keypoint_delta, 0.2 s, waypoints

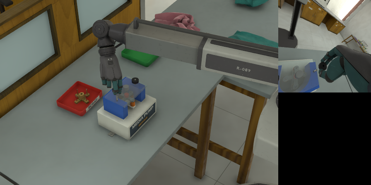R -107 1116 1250, -1 100 -1, 24 0 -97, 22, tips 15 29 121, 24 65 123, 6 66 122, -8 28 65, -17 31 57. Base. Camera 1337, -1 67 74, 100 2 0

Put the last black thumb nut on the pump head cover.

R499519505504500487500501516t502513496i499491498m500494498r500500500l501500501 B500500500
